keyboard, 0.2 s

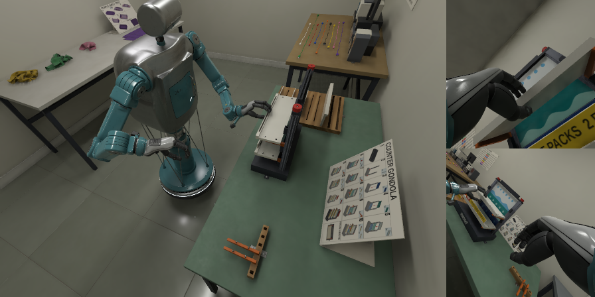R -186 578 495, 50 87 5, 86 -50 8, 19, tips 15 30 125, 24 64 126, 6 64 125. L 187 649 817, 89 18 -41, -16 98 8, 32, tips 15 -24 124, 24 -71 125, 6 -71 125. Base. Camera 1600, -4 74 67, 100 5 0

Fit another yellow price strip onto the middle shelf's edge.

L> a5 f1 w2 x1
